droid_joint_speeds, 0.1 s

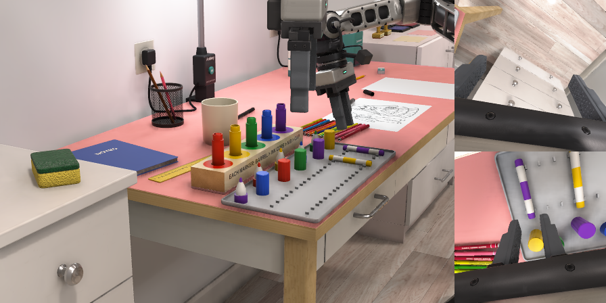R joints 122 68 -122 114 -68 90 -118, 338 -298 818, -24 8 -97, 35 94 -1, 26. L joints -15 130 34 98 131 -97 28, 376 322 1022, 0 0 -100, 0 100 0, 110. Torso joints 241. Base. Camera 306 1178 1212, 18 -94 -30, -98 -19 -1

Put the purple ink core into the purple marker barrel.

[-0.28, -0.11, -0.07, -0.23, 0.10, -0.08, -0.23, 0.76, -0.01, 0.01, 0.00, -0.01, 0.00, 0.00, 0.00, 0.00, -0.001, 0.000, 0.000, 0.00]
